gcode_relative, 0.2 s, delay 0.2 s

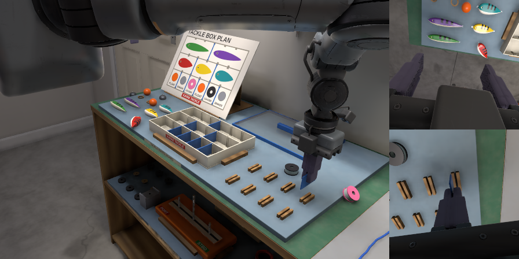R 442 -378 85, 1 0 -100, 1 -100 0, 1. L 389 367 288, 0 0 -100, 0 -100 0, 94. Base. Camera -153 -692 510, 56 70 -45, 78 -62 1

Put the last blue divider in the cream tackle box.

T1 G91 G1 X-7.5 Y46.8 Z0.6 A0.3 B-0.4 C0.0 S0.3
